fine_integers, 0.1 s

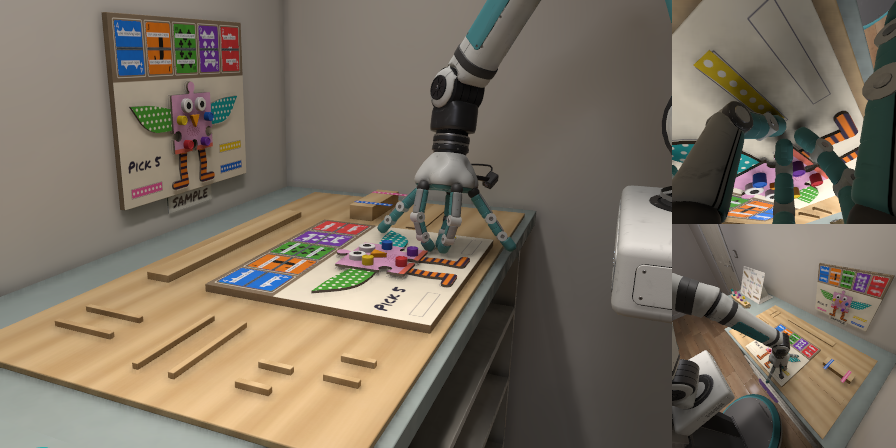R 428 -90 34, 0 27 -96, 0 96 27, 16, tips 0 -11 142, 109 -35 133, 11 15 146, -11 15 146, -113 -37 129. Base. Camera 174 867 336, 40 -88 -27, -91 -42 0
42757,-9014,3370,67,-31116,-4305,1620,0,-1069,14174,10874,-3503,13299,1079,1514,14646,-1108,1545,14632,-11307,-3664,12887,0,0,0

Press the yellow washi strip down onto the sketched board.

42715,-9762,4302,56,-31074,-4385,2456,0,-2379,14862,11223,-3623,12938,1074,1502,14648,-1142,1488,14648,-11330,-3647,12859,4,8,5
